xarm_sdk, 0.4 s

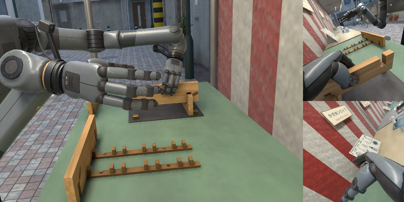R 533 -257 1091, 89 43 -15, 43 -90 -5, 96, tips 17 -13 122, 29 106 123, 6 107 125, -18 107 121. L 579 296 906, -31 -13 -94, -9 99 -11, 12, tips 17 -29 123, 24 -58 125, 6 -58 124, -13 -57 121. Base. Camera 576 -745 1196, -5 95 -30, 100 3 -7
right.set_servo_cartesian([533.1, -256.6, 1091.1, -161.7, -80.8, 7.4])
right.set_gripper_position(850)
right.move_thumb(16.8, -12.7, 121.9)
right.move_index(29.1, 106.0, 123.5)
right.move_middle(5.6, 107.0, 124.6)
right.move_ring(-18.0, 106.8, 121.1)
left.set_servo_cartesian([579.3, 296.4, 905.8, -173.4, -18.6, -177.1])
left.set_gripper_position(105)
left.move_thumb(17.0, -29.4, 123.5)
left.move_index(24.4, -57.6, 124.8)
left.move_middle(5.6, -57.8, 123.7)
left.move_ring(-13.5, -57.0, 121.3)
base.move(0.0, 0.0, 0.0)

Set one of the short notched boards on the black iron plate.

right.set_servo_cartesian([532.7, -256.8, 1091.3, -161.6, -80.9, 7.4])
left.set_servo_cartesian([578.9, 295.6, 903.0, -173.7, -19.0, -177.0])
left.set_gripper_position(4)
left.move_thumb(21.6, -65.3, 107.5)
left.move_index(22.5, -36.8, 114.9)
left.move_middle(5.6, -51.7, 120.8)
left.move_ring(-12.5, -50.9, 118.7)
